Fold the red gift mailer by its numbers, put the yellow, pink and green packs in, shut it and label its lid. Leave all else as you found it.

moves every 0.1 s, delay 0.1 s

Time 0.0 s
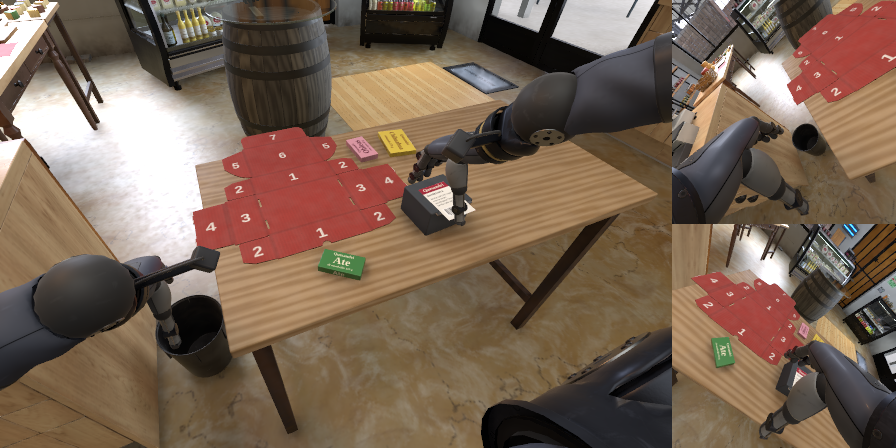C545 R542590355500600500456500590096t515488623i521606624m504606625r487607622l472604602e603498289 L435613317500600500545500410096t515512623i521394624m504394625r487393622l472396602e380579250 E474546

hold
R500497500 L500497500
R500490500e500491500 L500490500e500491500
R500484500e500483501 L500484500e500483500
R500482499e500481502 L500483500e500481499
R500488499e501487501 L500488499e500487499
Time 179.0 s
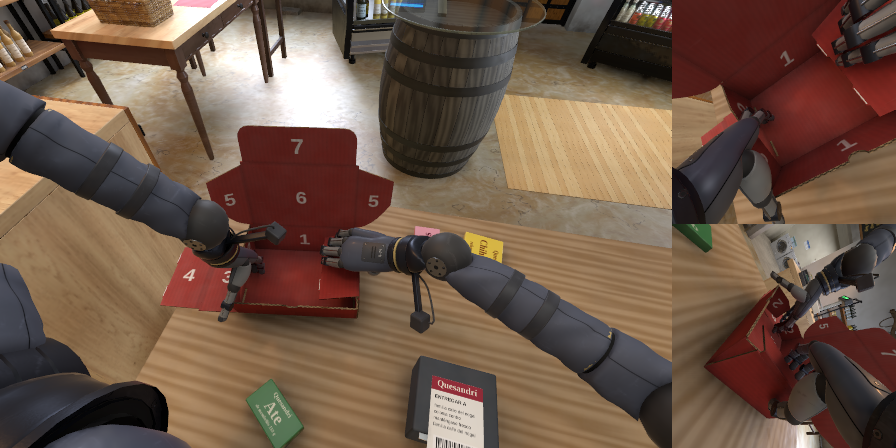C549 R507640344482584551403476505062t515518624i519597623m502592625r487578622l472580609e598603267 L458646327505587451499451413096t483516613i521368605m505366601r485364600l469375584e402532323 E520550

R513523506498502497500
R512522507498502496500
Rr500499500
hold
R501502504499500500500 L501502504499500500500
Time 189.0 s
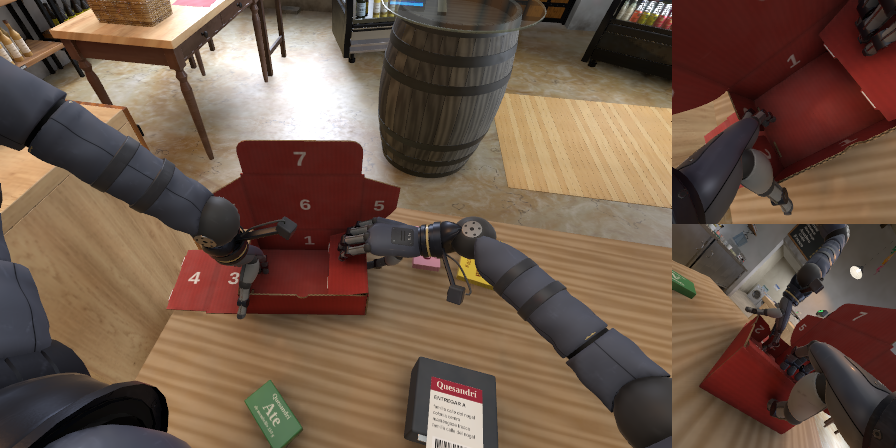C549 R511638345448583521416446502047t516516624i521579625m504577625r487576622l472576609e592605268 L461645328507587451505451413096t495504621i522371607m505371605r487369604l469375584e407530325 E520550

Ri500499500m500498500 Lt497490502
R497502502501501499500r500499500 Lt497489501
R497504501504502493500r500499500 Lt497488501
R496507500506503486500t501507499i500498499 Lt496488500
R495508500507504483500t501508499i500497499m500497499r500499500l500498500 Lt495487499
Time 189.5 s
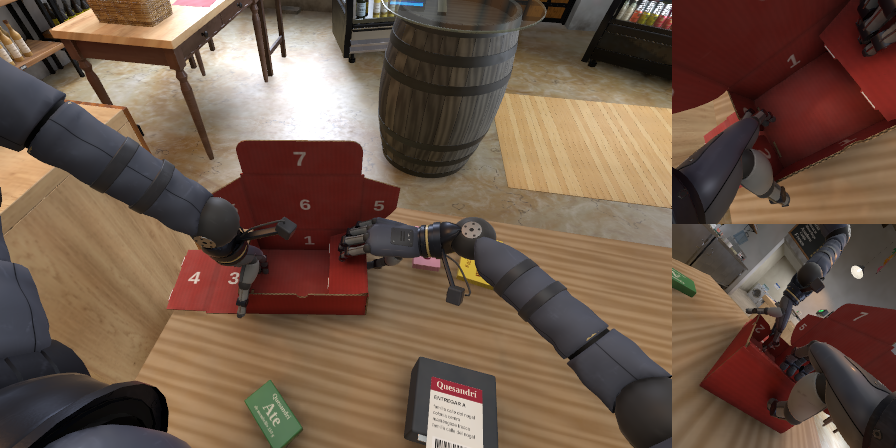C549 R511639345454585525412452501045t517518624i521579626m504576625r487574622l473575609e594603269 L461645328507587451506451413096t492495623i522371607m505370605r487369604l469375584e407530325 E520550

R496509500508504483500i500497500r500499500 Lt496487499
R497509501507503485500
R498509503505502487500i500497500m500498500r500499500l500499500
R498509504504501489500
R499508505504501490500t500504500i500496500r500499500l500499500
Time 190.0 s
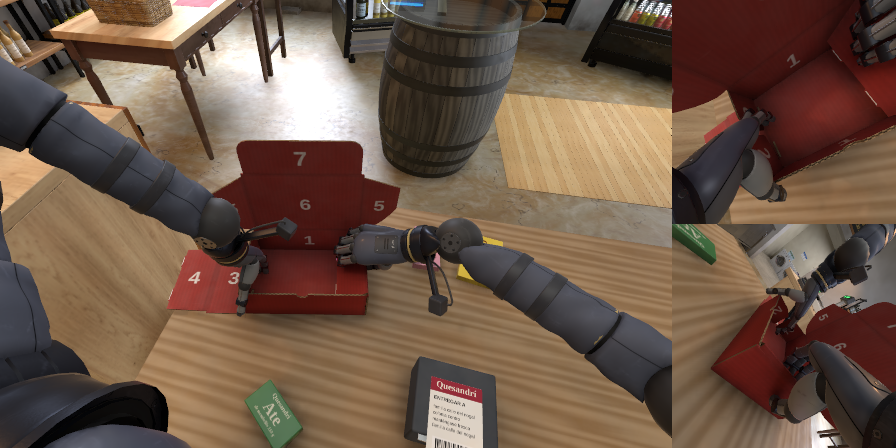C549 R511643345480590538403478502038t517522624i520577625m504574624r487573622l473573609e597596273 L461646328507587451506451413096t490490622i521370607m505370605r487368603l469375584e407530325 E520550

R501507505503501493500t500506499m500498500r500498500l500499500
R501506504503500495500t500507499i500496500l500498500
R502506504504500496500t500508499i500495499m500497500l500498500
R502506505504500497500t500508499i500495499m500497500r500498500l500498500
R502505505503501500500t500508498i500494499m500497500l500498500
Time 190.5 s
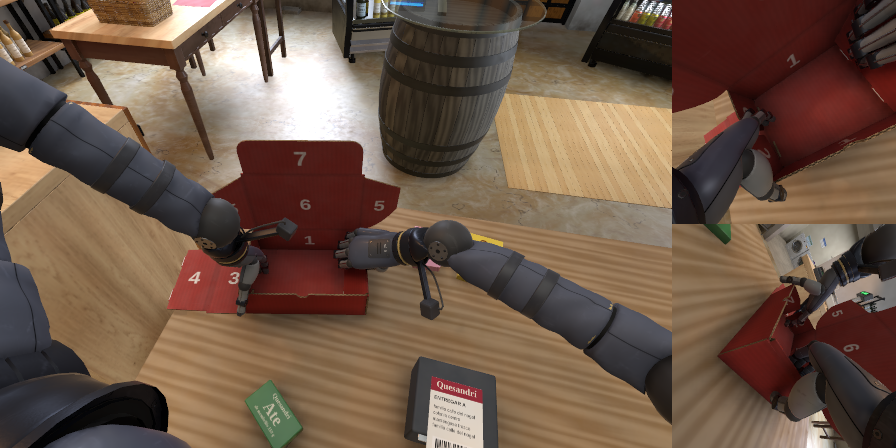C549 R512645346490589544401488501029t517528623i521573625m504571624r488571622l473571609e597595274 L461646328507587451506451413096t490490622i522370607m505370605r487368603l469375584e407530325 E520550

R503504504503501503500t500508498i500494499m500496499r500498499l500497500
R504504504503501505500t500508498i500493499m500495499r500498499
R504504504503501505500t500508498i500492499
R504503504502501504500t500508498i500491499m500494499
R504503505501500504500t500508498i499490498m500493498l500499500
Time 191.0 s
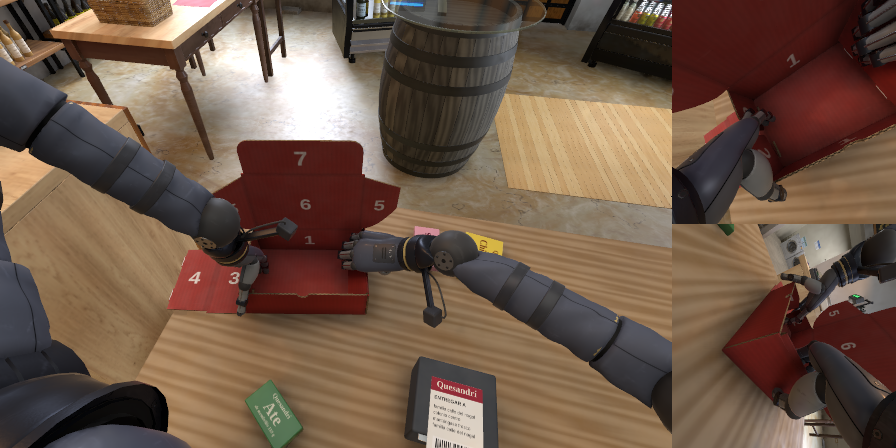C549 R514646347485586549402482502023t516533622i521572625m504571625r488569621l473568609e599598270 L462646328507587451506451413096t490490622i522370607m505370605r487368603l469375584e407530325 E520550

R504502505500500504500t501509498i499489498m500492498r500498500
R503502504500501503500t501510498i499488498m500491498l500499500
R503502504500501503500t501510497l500499500
R503502504500501503500t502512496i500487497m500490497r500496499l500498500
R503502504500501502500t502514496i500486497m500489497
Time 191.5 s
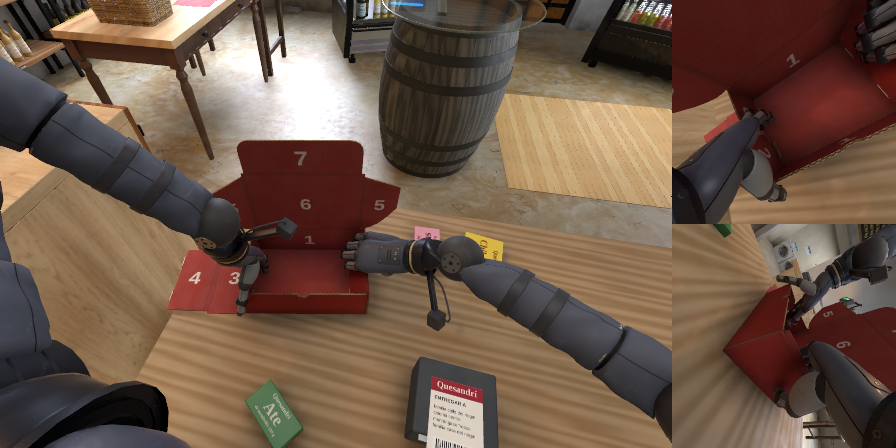C549 R514646347480584550403476501021t516535622i521571625m504570626r487569621l473567609e600600268 L462646328507587451505451413096t490490622i522370607m505370605r487368603l469375584e407530325 E520550

Ri499485496m501488496
Rt502515495i499485496r501496499
Rt503517494i499484496m500488496r501496499
hold
R502504505502501500500t503518493i499483495m500487495l500498499
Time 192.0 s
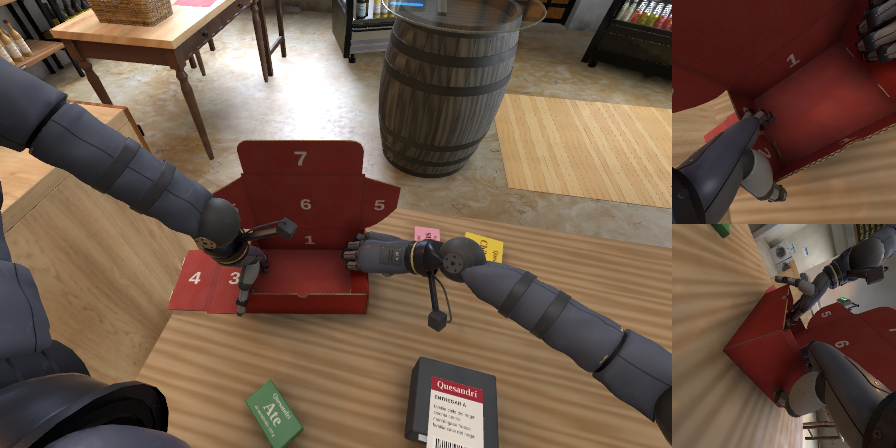C549 R514646347479584550403475501019t516535622i521569625m504569626r488568621l473567609e600600268 L462646328507587451505451413096t490490622i522370607m505370605r487368603l469375584e407530325 E520550

R502506506505502499500t503520493m500487495r500495499
R503508506506502498500
R502509506505502498500t504520492i500483495m500487495
R502510506503502498500t504520492i500483495m501487495r500494498
R502511506
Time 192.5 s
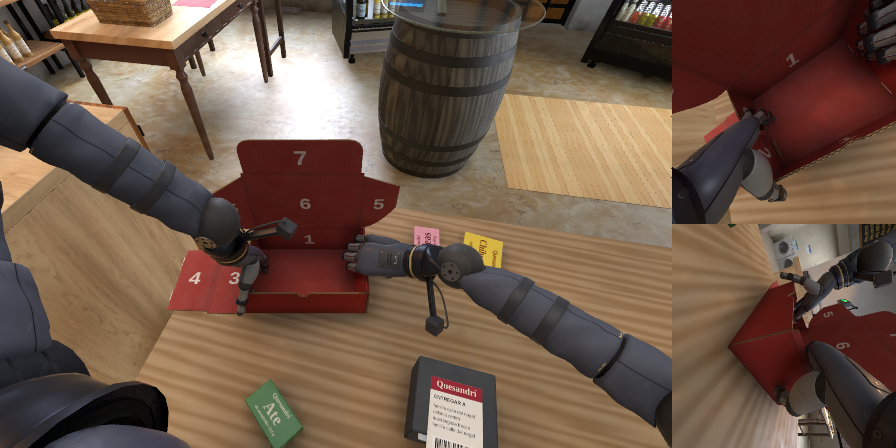C549 R514647348482580557402478501013t515538621i521566625m504566625r488567621l472567609e600601267 L461646328507587451505451413096t490489622i522370606m505369604r487368603l469375584e407530326 E520550

R501512505500501499500t505520492i499484495m500488495r500494498l501497500
R500514505499501498500
R500515505499500497500t504525488i499483494m500491497r501497500l500498500
R500516505499500495500
R499517505499501494500 L496510498
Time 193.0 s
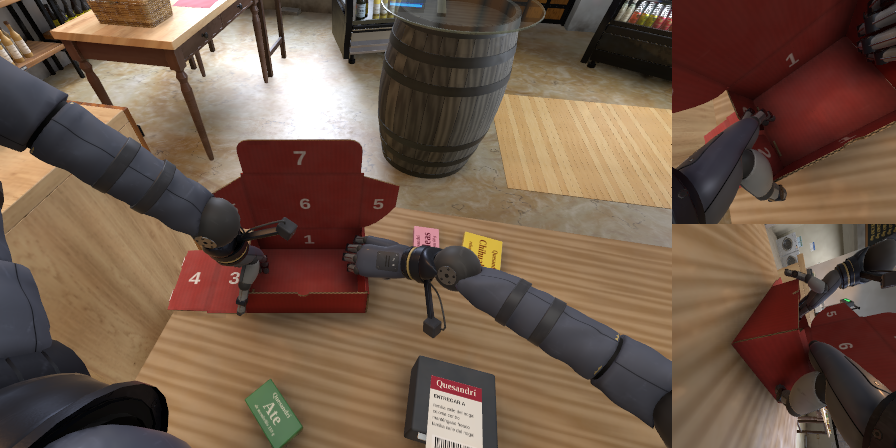C549 R515648349485580558402481501006t514540620i521561624m504563624r488565621l472566609e599601268 L461646328507587451505451413096t490489622i522369606m505369604r487368603l469375584e407531326 E520550

R498519504499501494500r500497499l501498500
R497520504499500493500e493501506
R497521504499499492500t505522489r500497499
Rl500498500
R498519504
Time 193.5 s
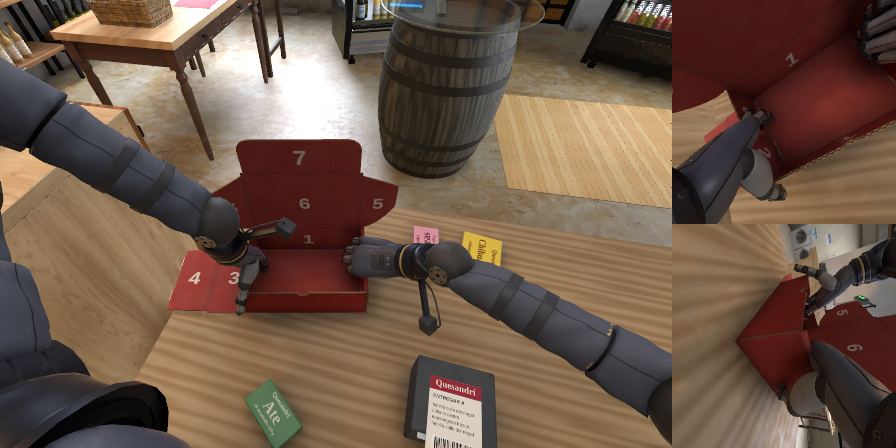C549 R515649349494582558400492502003t513541620i521559623m505560623r488562620l473564609e598599271 L461646329507587451505451413096t490489622i522369606m505369604r487368603l469375584e407531326 E520550

hold
hold
R498518504499500501500t505518493i500491497m500497499r500499500l500498500 Lt497490498m499501501
R499517505500500503500t505514495i500493498m500498499l500499500 Lt497487497
R499519505500499503500t504512496i500495499 Lr504504502
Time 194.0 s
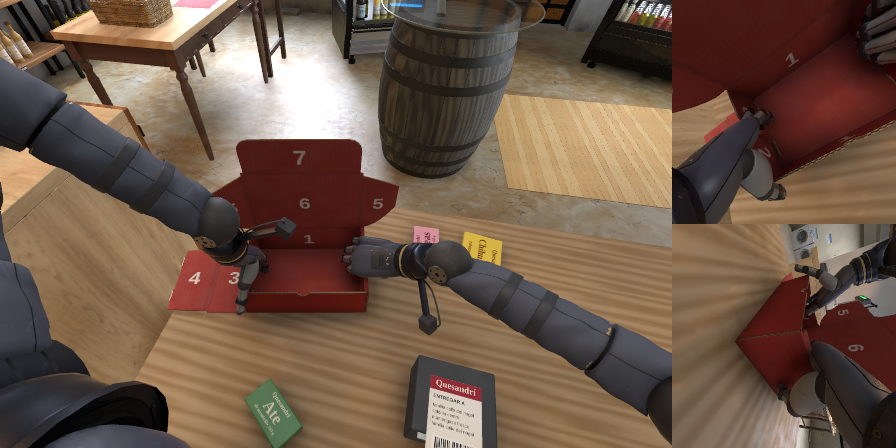C549 R514649349492582557401489502004t513540621i521558623m505560623r488562620l473563609e598600270 L461645328507587451505451413096t489485621i522369606m506369604r487368603l469375584e407530326 E520550

R500520505500499502500t504511496i500496499m500499500l500499500 L497510499t497490498i500501501
R501522504500499501500t504510496i500498499m499500500r500500501
R501524504500499501500 Lt497493499m499501502
Rt504509497i500499500m500501500
Rr500499500
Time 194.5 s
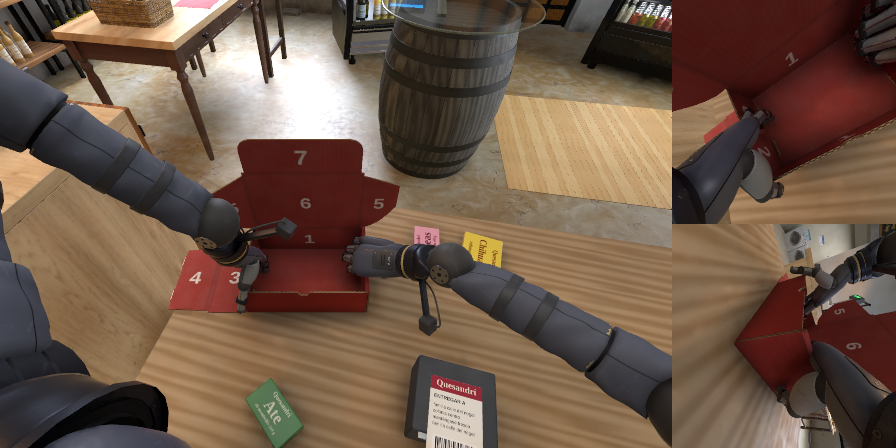C549 R514650350490582556401486503006t513537621i521557623m504560623r488562621l473563609e598600270 L461646328507587451505451413096t489483621i522368605m506368603r487367602l469375584e407531327 E520550

hold
Rt504509498
Rt504511497r500499500 Lt498494499r503503502
Rt504512496i499498499r500498500 L497508500t499498500i500500501m500500501r501501501
Rt504515495i499495499m500496500l500499500 L497507501t500501500i501500500m500500501r500500501l500499499
R503522504 L497506502t500502499i500501500m500501500r501500500
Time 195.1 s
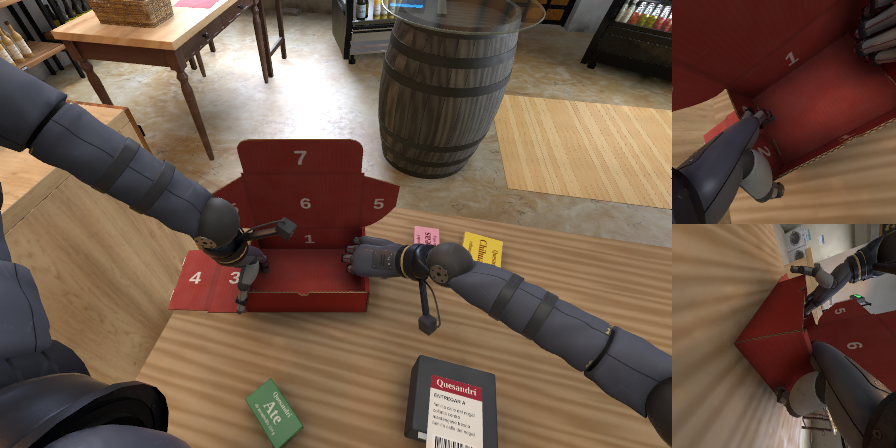C549 R514650349490582556401486503006t513537622i520557623m504560623r488560621l473563609e598600270 L461645328507587450505450414096t489484621i523367605m507368603r486366602l469375583e407530326 E520550

R504522504r500498499 L498506502t499503499i499501500m499501500r501501500
R504523504l500498500 L498506502t499504499i499500500
Ri500496498 Lt513514500i499502501m497501503r501502502
R505525504 L499506504t523520501i498503503m496502506r502504504
R505526505l500498499 Lt525528496i498504504m496502507l500500501
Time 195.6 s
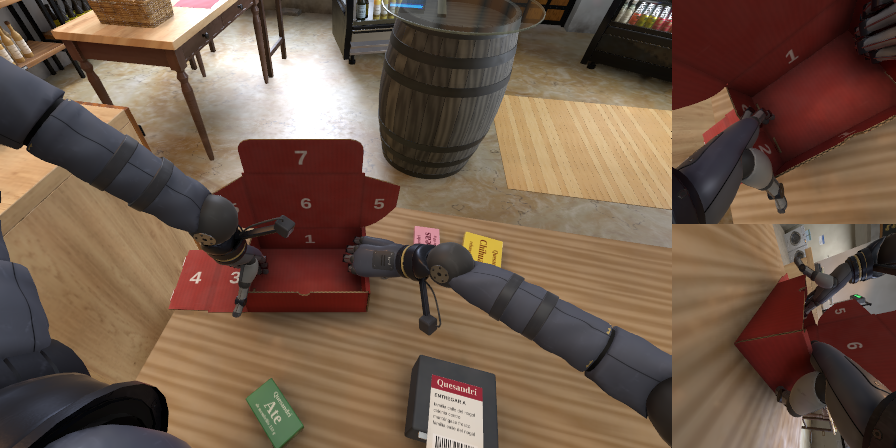C549 R515650350490582556401486503005t513537622i520556623m504558624r488560621l473562610e599600270 L461645328508585449504448415096t499505621i522369605m507369604r486367602l469374583e407530326 E520550

R505527504 Lt521537484i499502501m495502506r503504504
R505528504 Lt506525483m495501505r503503503
R505529504 Lt499511490r503503502
Rl500499500 Lt500501497i500499500m494500504r504503501
Lt499499499
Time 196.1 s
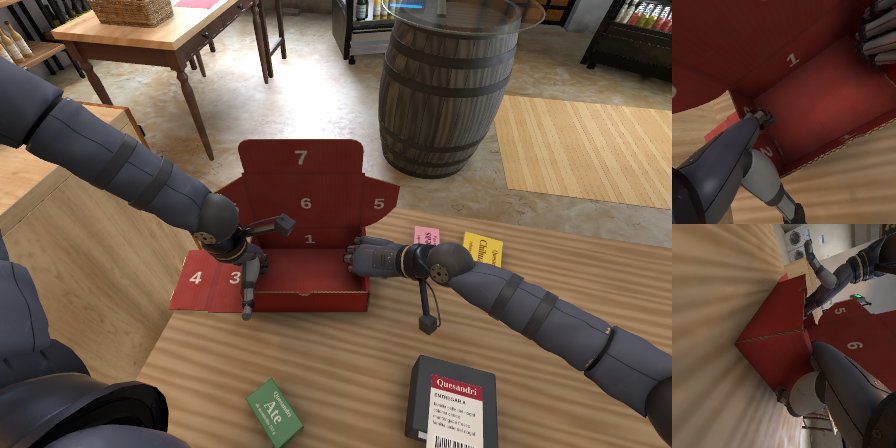C549 R515650350490582556401486503005t512537622i520556623m504558624r488560621l472562609e598600271 L461645329508586450504450414096t514537606i521371607m506371608r486370605l469375583e407530326 E520550

Lt499499500
R505527504i500497499m500499499 Lt500499500m494499502r505501500
R505522505502498501500t504512496i500498499r500499500
R505515505t504511497i500498500m500499500 Lt501500500
R505509506503498502500t504510497i500499500m500500501 Lm494498501
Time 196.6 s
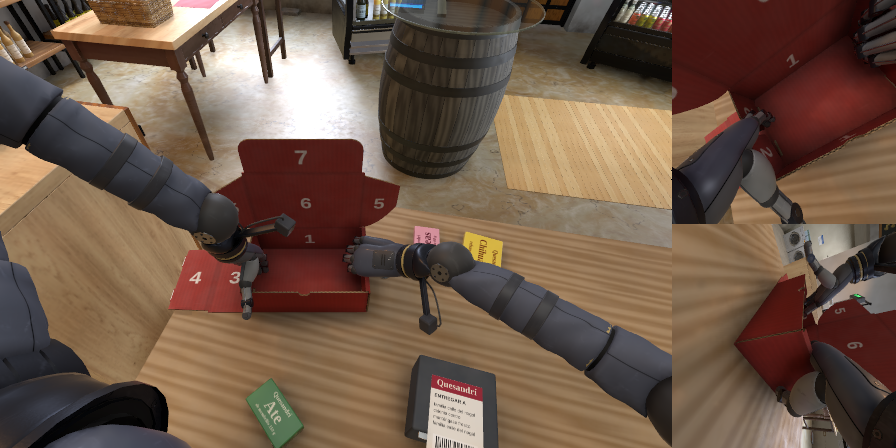C549 R515650349490583555401486503005t513537622i520557623m504559624r488560621l472562609e599600270 L461644329507586450504450414096t515536606i521370607m505371609r486371605l469375583e407529326 E520550

R504503506503498503500t504509498 Lr506500499
R504502506502498503500 Lm493497500
Rt503510497i500497499m500497499 Lm493496500r506499499
Lr506498499
Rt502510497 Lm493495499r506498498
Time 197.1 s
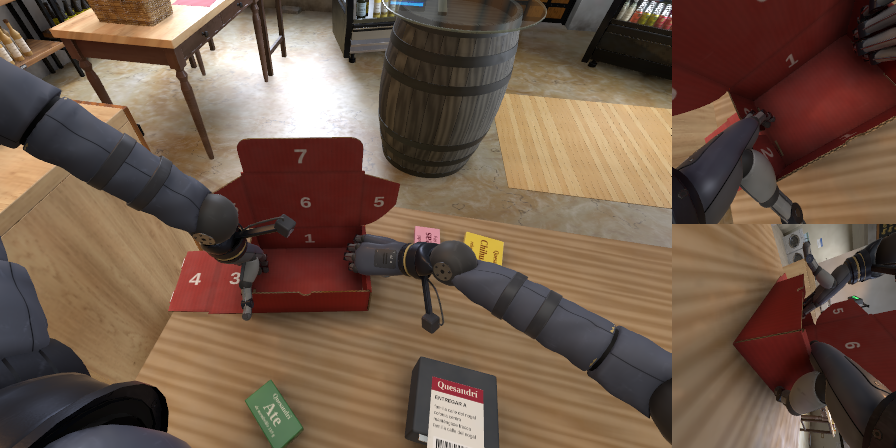C549 R515649349488582556401485501006t514537623i521557624m504559625r488561622l473563609e599599269 L462644328507586450504450414096t515536606i521370607m505372609r487371606l469375583e407529325 E520550

R502504502501499503500m500498499 Lm492495499r506498498
R502507501501499505500
R503510501500498507500i500498500e501505494 Lm492494499r507498498
R503513501 Lm492494498r507498498
R503517500501498503500i500498500 Lr507498498
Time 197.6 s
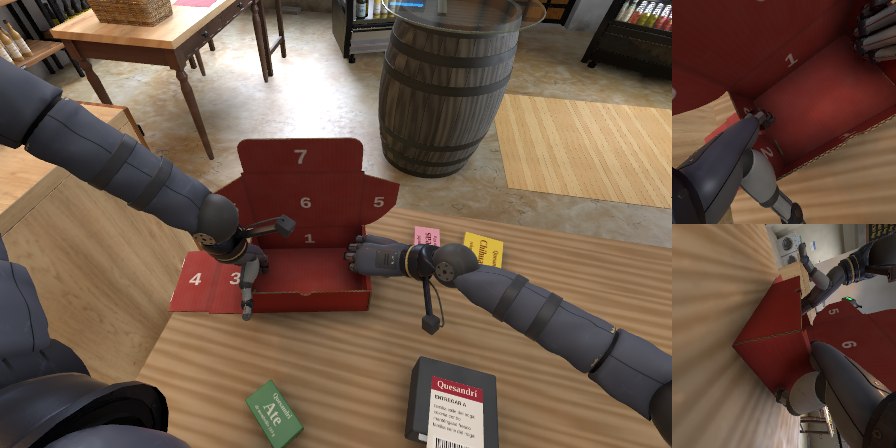C549 R515649350484581557402480502007t513535623i521556624m504558624r488560621l473563609e599600269 L462645328507586450504450414096t515536606i521370607m505371609r487370605l469375583e407529325 E520550

R503520500 Lr507498498
R504522499 Lm491494499
R504525498
R504526498497500504500 Lm491495499
R504528497
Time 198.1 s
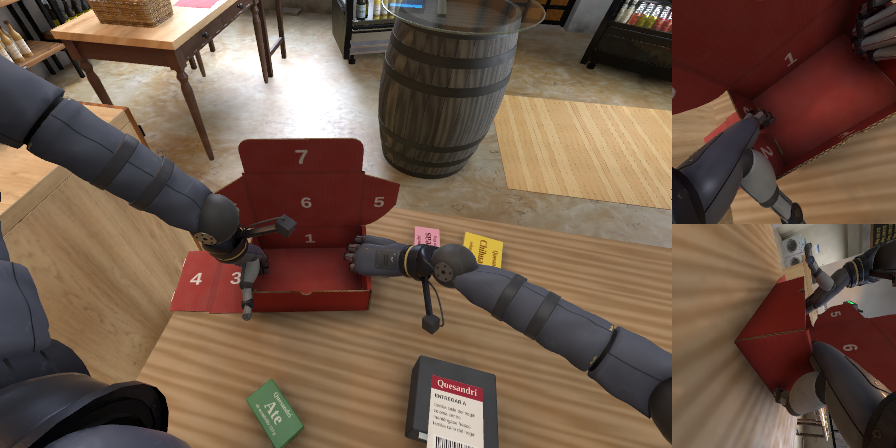C549 R515650351486579559401483498006t514535623i521555624m504557624r488559621l473562609e599599271 L462645329507586450503449414096t515536606i521370607m505370608r487369604l469375583e408530326 E520550

R503530496496501505500
R503531496 Lm490495499r508499499
R503531496
R503531496
hold
Lr508500500
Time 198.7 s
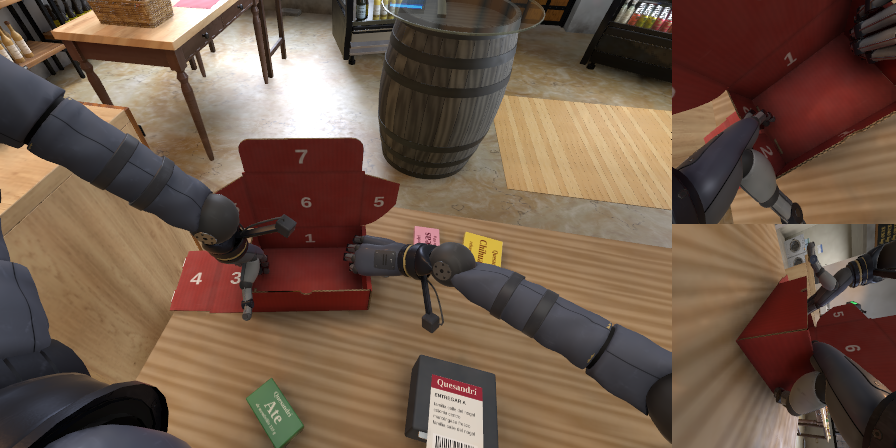C549 R515650351487580559401485498006t514535623i521555624m504557624r488559621l473561609e599599271 L462645329507586450503449414096t515536606i521370607m505369608r487368604l469375583e408529327 E520550

Lm489496499
R503530496t503514496i500498499m500499500r500499500 L498508502r508501500
R503524496t503517494i500496498m500498499l500499500 L498500501
R503519496 L498490501m489496500
R502517496r500498499 L499482502
L500476502m490498499
L500466501m490500499r511502500
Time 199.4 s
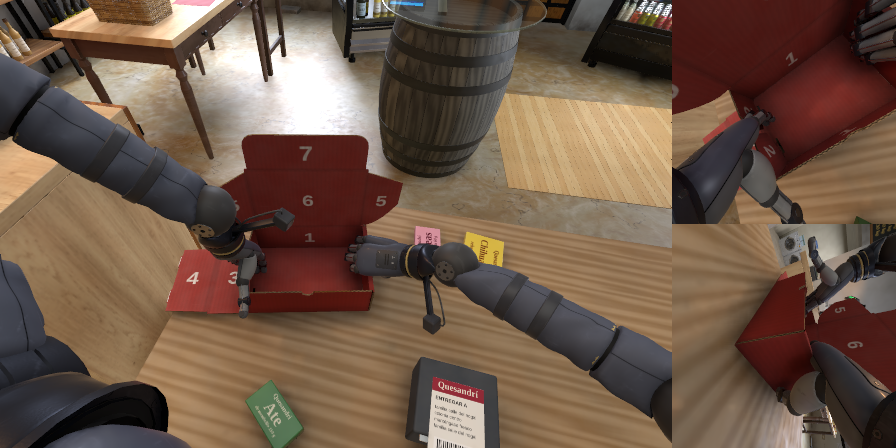C549 R515650349484582555402480502005t511538622i521556624m504558624r488560622l472563610e599600268 L461639326507584446504446416096t515536606i521370607m504365608r484368604l469375583e405523321 E520550

Rr500498499 L498461501501499499500m490501499r512502500
Rm500496499 L491469502507501499500m490501498r517502500l501501501
L486482504514503498500m489501497r520503501
L484491505517503498500r522506503
L483496506518503498500m486497495r523509505l502500501
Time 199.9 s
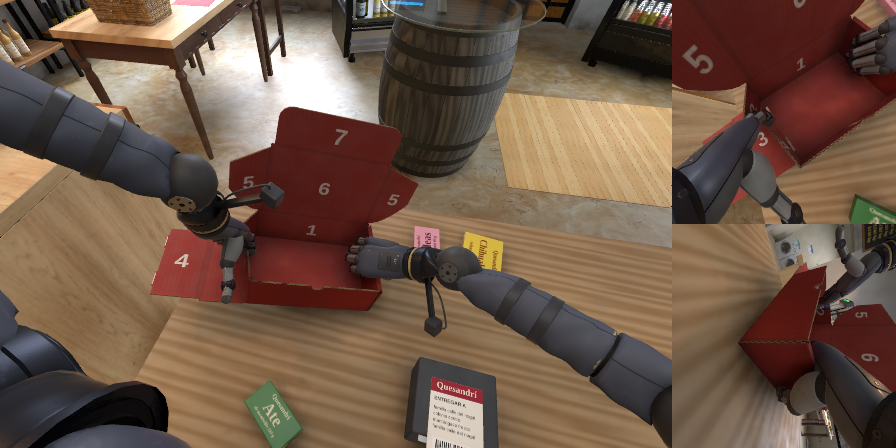C549 R515651349482580557402478500005t511538622i520557624m504558624r487559621l473560609e599601267 L456624327503590456501456410096t515536606i521370607m507372611r477363599l468376584e395516309 E520550

L484499507517504498500r523511506l501500500
L484501509517504499500m486495494r522514508l500499499e471519476
L483503514517504499500m486494493r520516509e475519478
L482504517516504499500m487493493r517518510
L481500516514503500500m488490492r514519511
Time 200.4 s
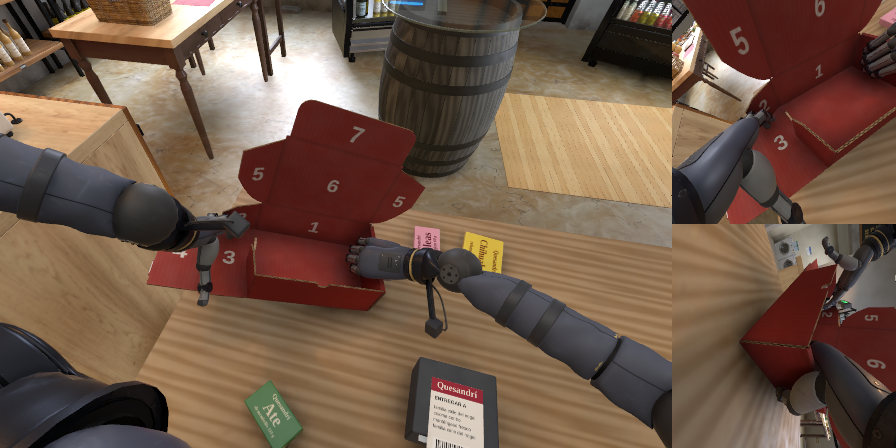C549 R515651349481579558403477499005t512537623i520558624m504558624r488559621l473560609e599601266 L448625332501599485491485401096t515536606i521370607m503377611r491360596l469375583e382525298 E520550

L481496515511501501500m488486490r512520511
L484495520507499501500m487482488r508520512
L487496526m486478486r506521513
L493500532i500499499m487476485r505522513e502502506
L499505532m497495498r502504503e503510512
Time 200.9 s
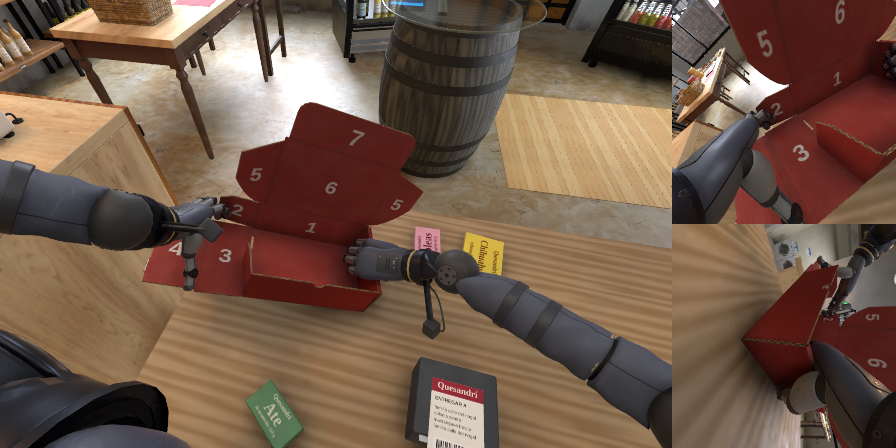C549 R514651349481579558403477499005t513540622i520559624m504560625r487560621l473560609e599602267 L441623343500600498488498401096t515536606i521371607m499365604r494378608l469375583e382524295 E520550

L501505522m505507506r495492497e502509509
L500502507m507508507r494490496e499503501
L497500487m503506505r496492496e496497491
L493498472m503505503r497493496e495490483
L491498469m502503502r497496497e496486481
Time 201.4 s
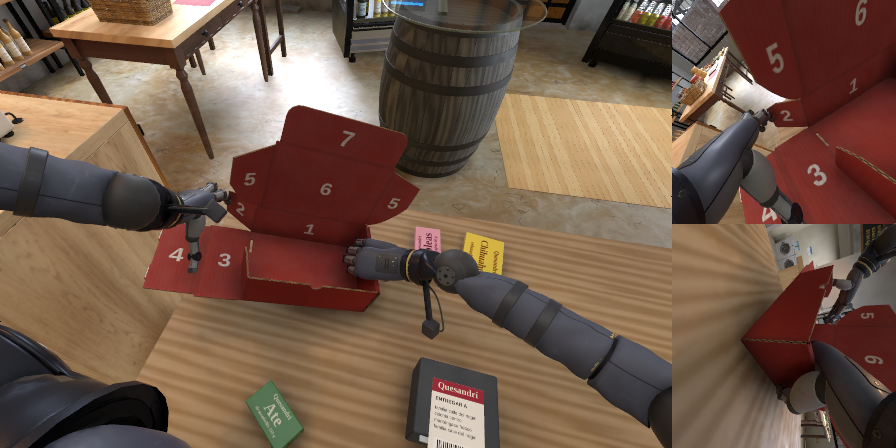C549 R514651349481579558403478499005t513540622i520559624m504560625r487560621l473560609e599601266 L440624345500600498489498401096t515536606i521370607m502367607r490372607l469375583e381523294 E520550

L491500472e498486484
L494501484m501500500
L498501496
hold
hold
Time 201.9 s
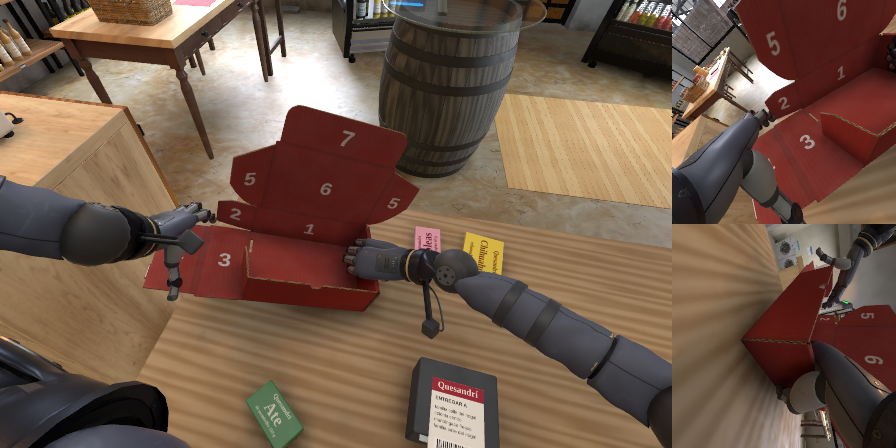C549 R514651349481579558403478499005t513540622i520559624m504560625r487560621l473560609e599601267 L436624336500600499489499401096t515536606i521370607m504369608r488370604l469375583e380519289 E520550

L497497505
L493494507
L489492505
L487492501
R505512500 L486493498
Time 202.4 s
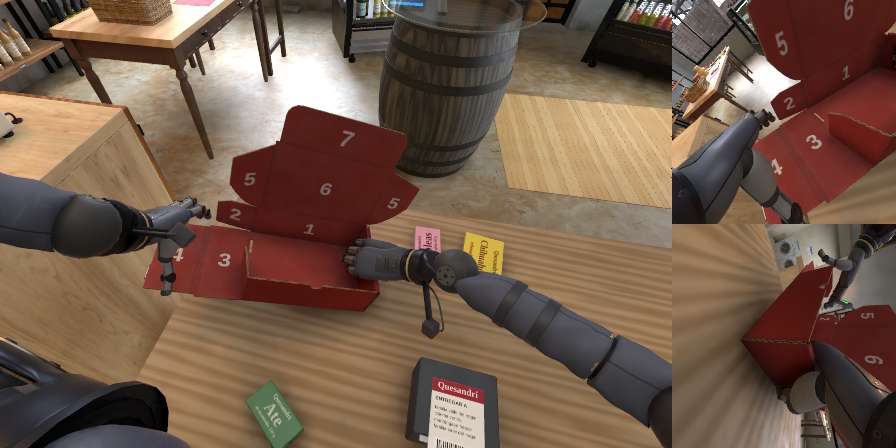C549 R514651349481579558403478499005t513540622i520559624m504560625r487560621l473560609e599601267 L433621337500600498489498401096t515536606i521370607m504369608r488370604l469375583e382513286 E520550

R505510500 L486495497
R504509500 L491498498
R504507501499501498500
R504506501
R504504501 L501500501
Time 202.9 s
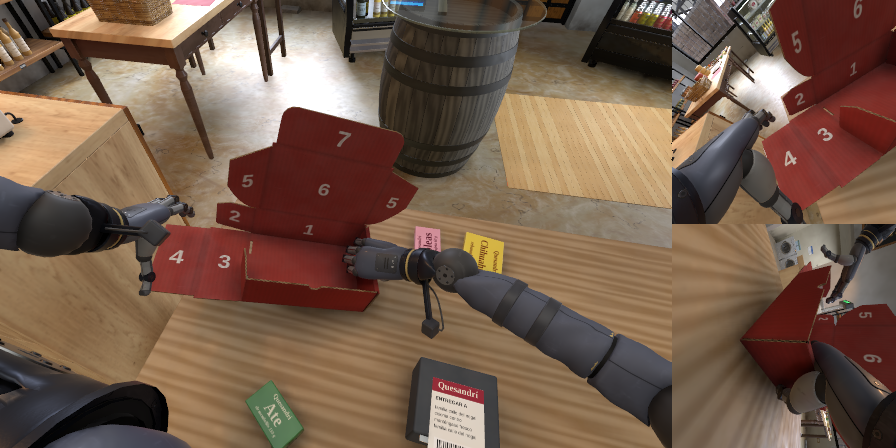C549 R514650349483580558402479500005t513540622i521560624m504560625r487560621l473560609e599601267 L428619335500600498489498401096t515536606i521370607m504369608r488370604l469375583e383509281 E520550

R504503501500500499500
R503502501
R502501501
hold
hold
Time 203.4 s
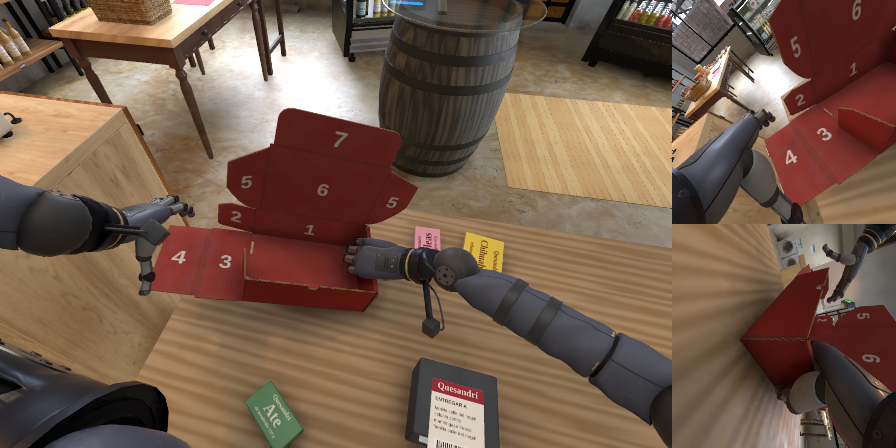C549 R514650348483580558402480500005t514540622i521559625m504560625r487560621l473560609e599601267 L427619335500600498489498401096t515536606i521370607m504369608r488370604l469375583e383509281 E520550

hold
hold
hold
L500500500
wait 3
Rt501507498i500495499m500498499r500499500
R501499501t500500501i500499500m500499500r500500501
R500498501t500499500i500502500m500502500r500502500l500502500
